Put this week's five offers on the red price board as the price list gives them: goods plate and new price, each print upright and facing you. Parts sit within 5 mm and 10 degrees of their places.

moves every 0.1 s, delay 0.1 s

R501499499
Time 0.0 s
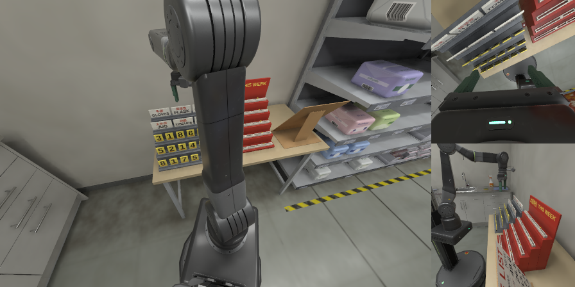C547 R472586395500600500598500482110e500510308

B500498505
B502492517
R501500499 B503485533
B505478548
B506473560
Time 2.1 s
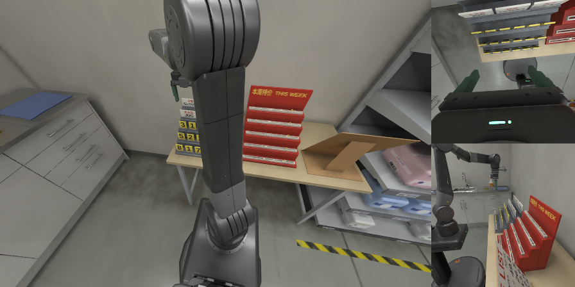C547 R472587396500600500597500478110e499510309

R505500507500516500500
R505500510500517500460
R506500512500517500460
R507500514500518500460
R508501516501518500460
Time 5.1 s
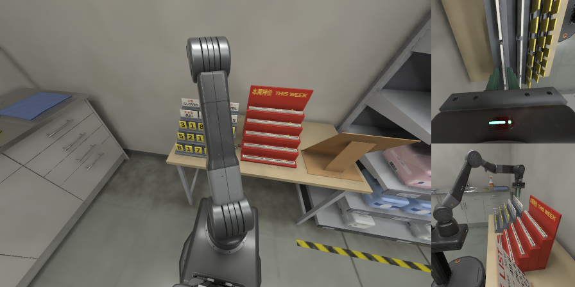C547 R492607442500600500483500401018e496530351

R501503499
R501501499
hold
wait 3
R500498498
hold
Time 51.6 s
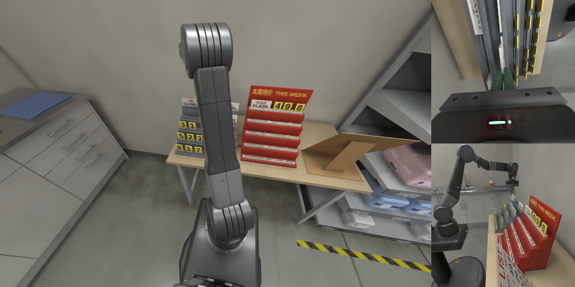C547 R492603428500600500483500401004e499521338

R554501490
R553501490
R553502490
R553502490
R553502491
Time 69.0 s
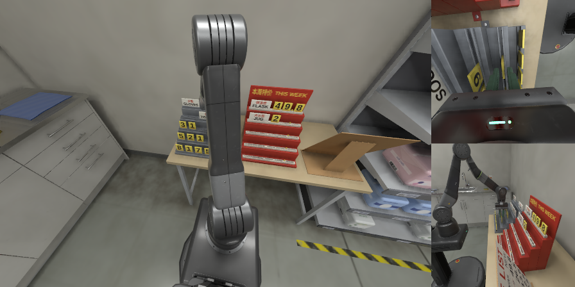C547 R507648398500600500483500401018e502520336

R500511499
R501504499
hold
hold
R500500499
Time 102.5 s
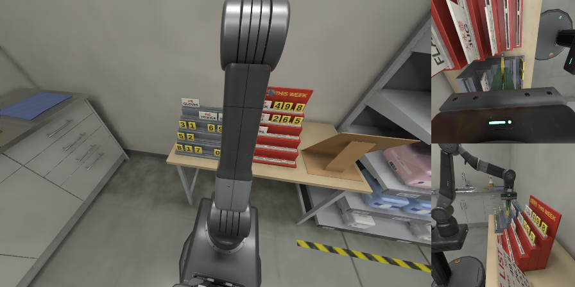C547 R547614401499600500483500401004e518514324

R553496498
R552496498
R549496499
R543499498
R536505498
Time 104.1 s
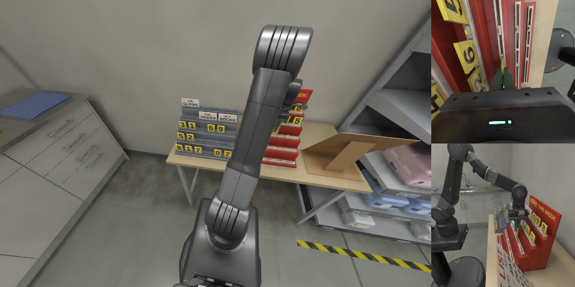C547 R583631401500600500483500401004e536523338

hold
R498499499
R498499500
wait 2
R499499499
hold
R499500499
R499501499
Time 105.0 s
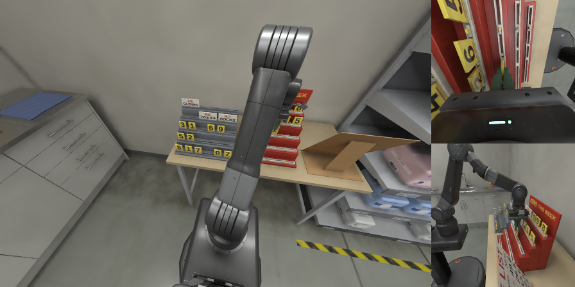C547 R583631401500600500483500401004e536523338

R499503499
R499504499
R500505499
R500505499
R499505499
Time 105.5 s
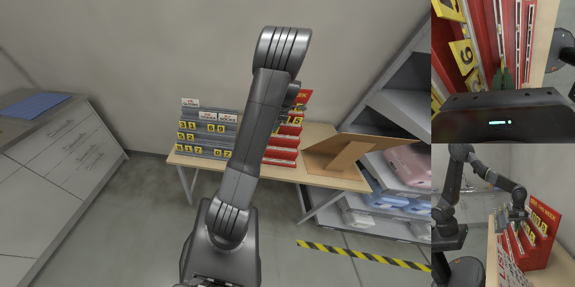C547 R583633401500600500483500401004e536524339

R499504499
R499503499500500500514
hold
hold
hold
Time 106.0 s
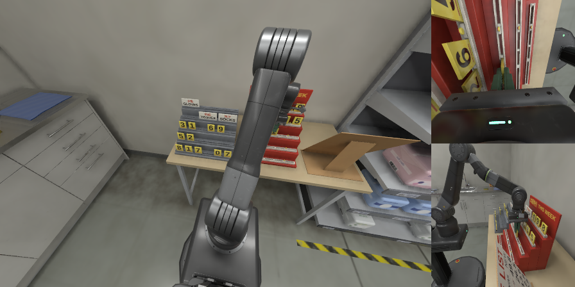C547 R583635401500600500483500401007e536525339

hold
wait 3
R499492499
R499482499
R498469499
R496460500
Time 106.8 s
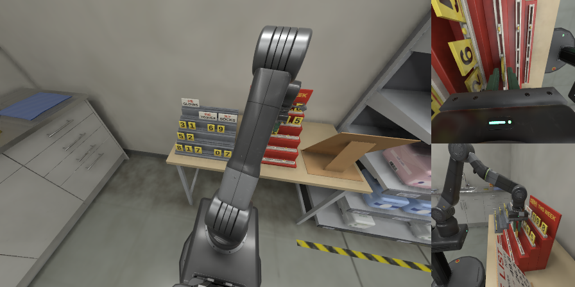C547 R583630401500600500483500401018e535522336

R489457501
R481459502
R471466503
R462475505
R454485506
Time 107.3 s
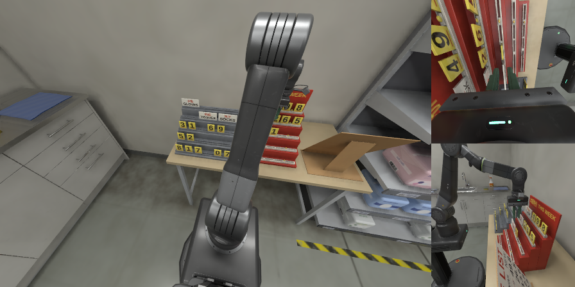C547 R573610402500600500483500401018e527517328

R450492507
R448499507
R447504507
R447506507
R447506507
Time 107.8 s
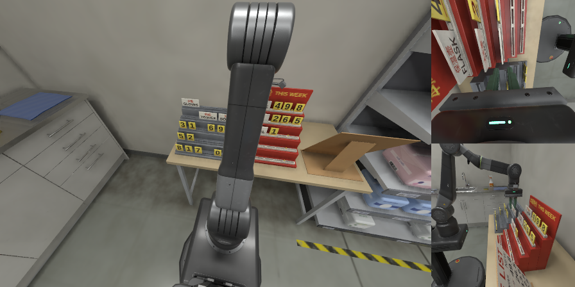C547 R546608407500600500483500401018e516515326

R447506507
R447506507
R448506507
R448506507
R448506507
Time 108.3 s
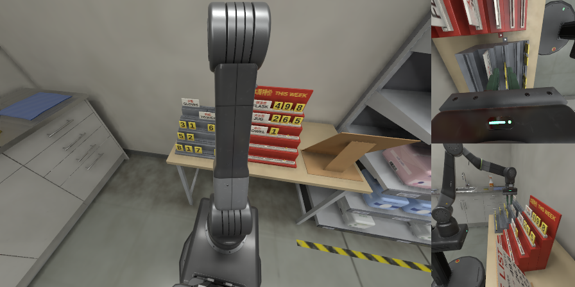C547 R518612411500600500483500401018e507515327

R448506507
R448506507
R448507507
R448508507
R448509507
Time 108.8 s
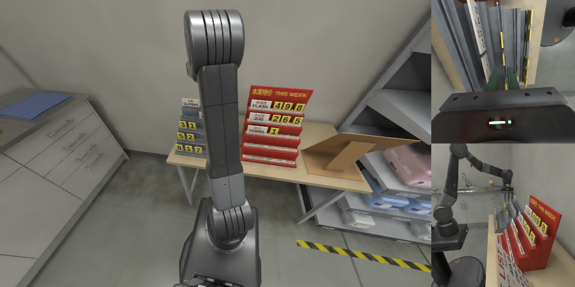C547 R489616415500600500483500401018e496519332

R449510507
R449511507
R451513507
R455515506
R463516505
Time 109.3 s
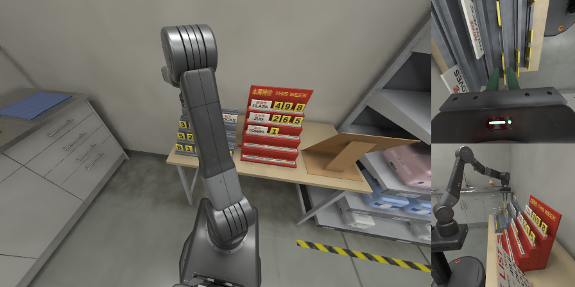C547 R462622420500600499483500401018e483526339

R472517503
R484516501
R494512500
R500506499
hold
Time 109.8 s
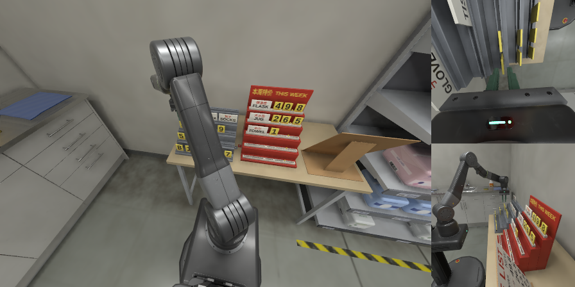C547 R451631421500600500483500401018e478530343

R500499499
hold
hold
hold
R502499499
R503499499
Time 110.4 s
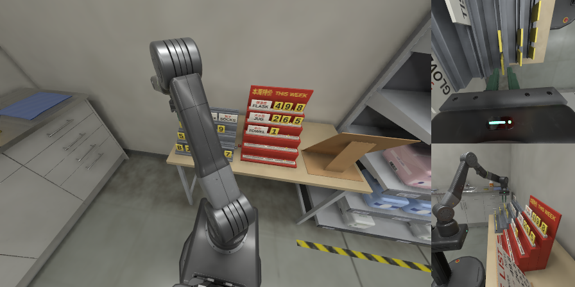C547 R451631421500600500483500401018e478530343

hold
hold
hold
R501507498
R501515498
R500519499
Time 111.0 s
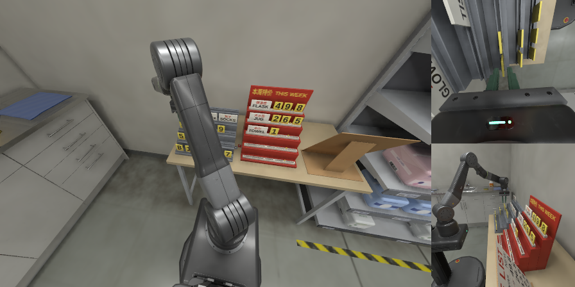C547 R451634421500600500483500401018e478531344

R500518499500500500482
R501512499
R501504499
hold
hold
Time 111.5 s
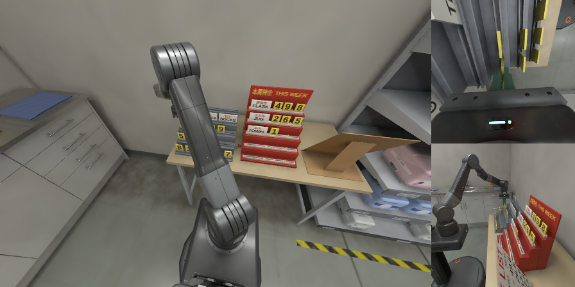C547 R451640421500600500483500401004e476533346

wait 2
R501492498
R501482498
R502468498
R504458498
R511454498
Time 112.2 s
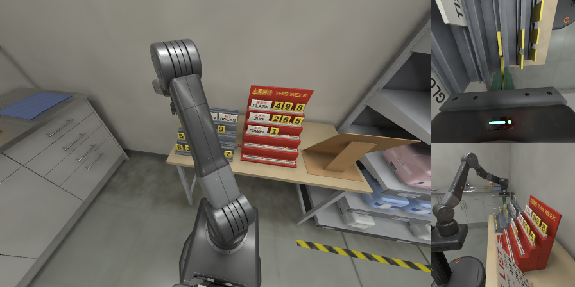C547 R452630421500600500483500401004e479529342

R520455497
R530459495
R538465493
R545473491
R549480491
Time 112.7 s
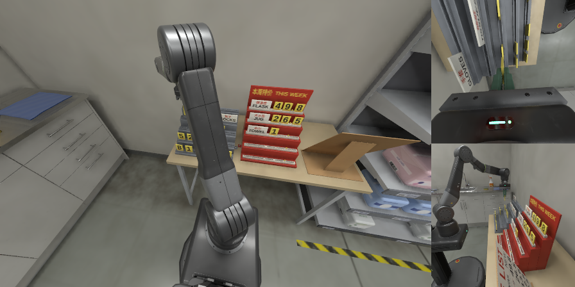C547 R466609419500600500483500401004e490520333

R551486491
R553490491
R554492490
R554492490
R553493491
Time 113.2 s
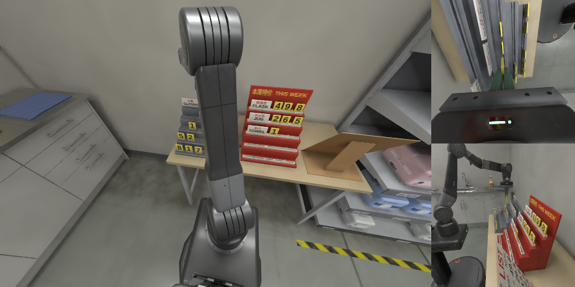C547 R494603414499600500483500401004e502515326

R553493491
R553493491
R553493490
R553494490
R553493490
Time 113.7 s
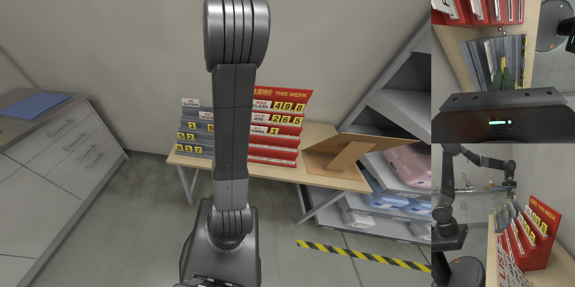C547 R522599410499600500483500401004e511513322

R553493491
R553493491
R553493491
R553493490
R553494490
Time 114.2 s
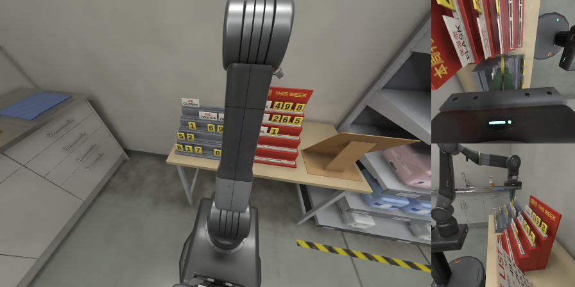C547 R551596406499600500483500401004e520514323

R553495491
R552499491
R550504491
R546512492
R540520493
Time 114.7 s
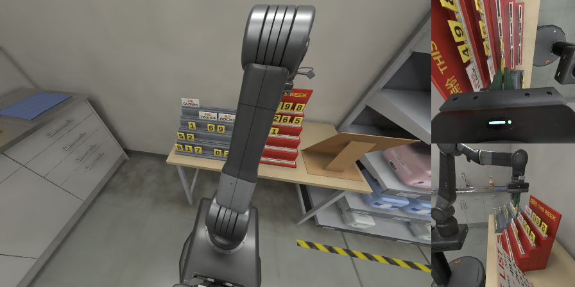C547 R579596401499600500483499401004e530517327

R533529494
R527536494
R519543495
R512546497
R507541498
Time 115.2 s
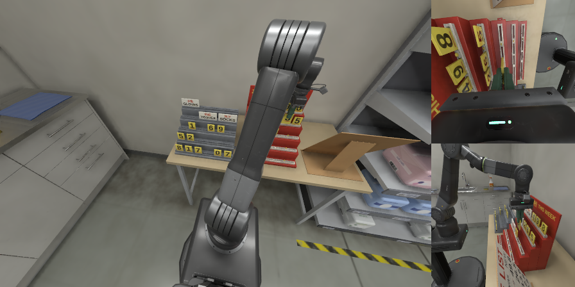C547 R595616399499600499483499401004e539523335

R503534498
R500524499
R499516499
R499507499
hold
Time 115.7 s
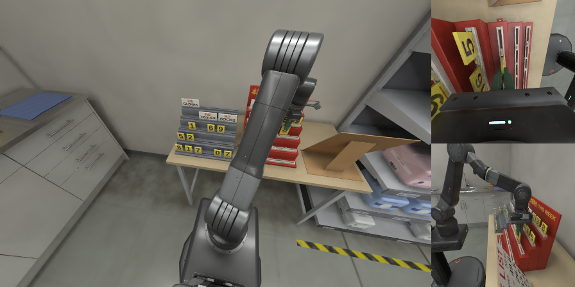C547 R596630398500600500483499401004e542526338

hold
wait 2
R498499500
R497499500
hold
hold
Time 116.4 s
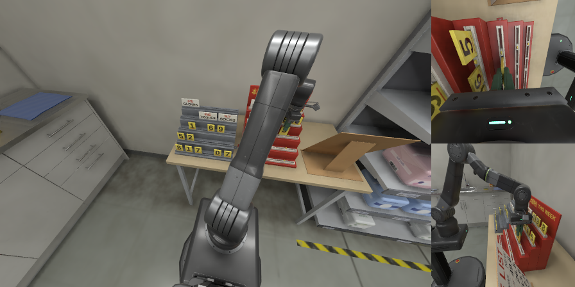C547 R596630399500600500483500401004e542526338

hold
R499500499
R499502499
R499504500
R500504500
R499504499
R499505499
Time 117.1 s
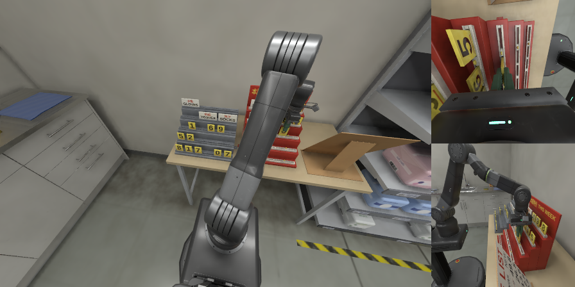C547 R596632399500600500483499401004e542527339

R499505499
R499505499
R499503499
R499502499500500500514
hold
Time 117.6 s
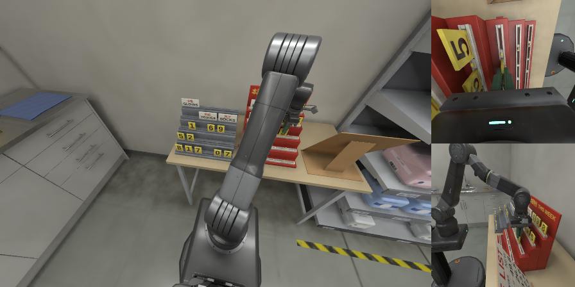C547 R596635399500600500483500401004e543527340

hold
hold
hold
hold
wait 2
R499491500
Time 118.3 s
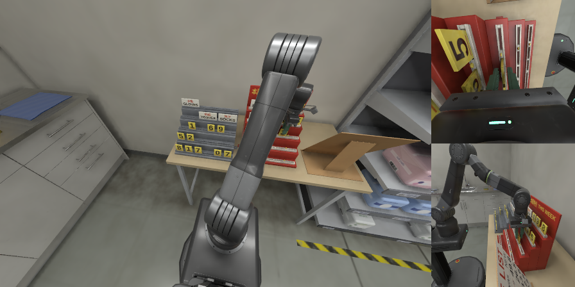C547 R596635399500600500483500401018e543527340

R499481500
R498468499
R495459499
R488457501
R481461502
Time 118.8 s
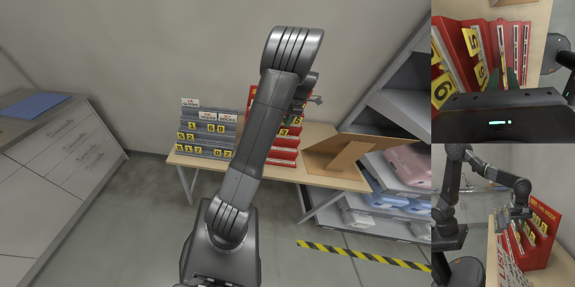C547 R593618399500600500483500401018e538522334

R472468503
R464475505
R455485506
R448493507
R445500507
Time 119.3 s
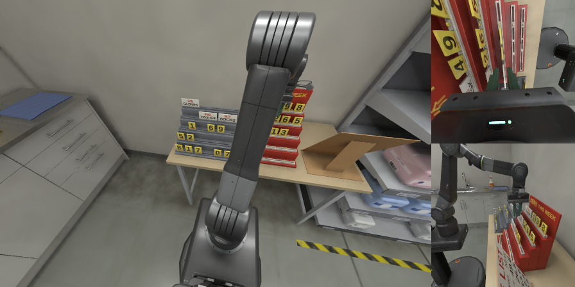C547 R573607402500600500483500401018e527517328

R445505507
R446509507
R447512507
R447514507
R447515507
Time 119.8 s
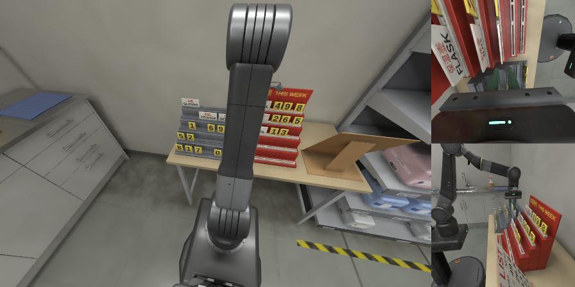C547 R544613407500600499483500401018e517515327

R447515507
R447515507
R447515506
R448515506
R449514507
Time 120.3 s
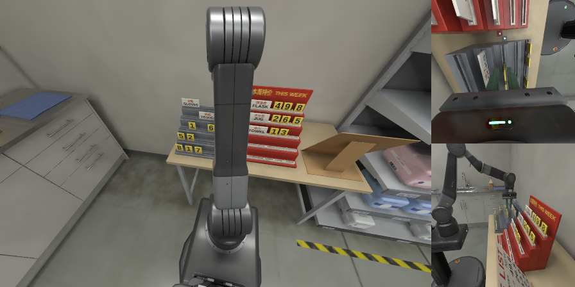C547 R515621411500600499483500401018e507517331

R451514507
R458513506
R467513504
R479512502
R490511500
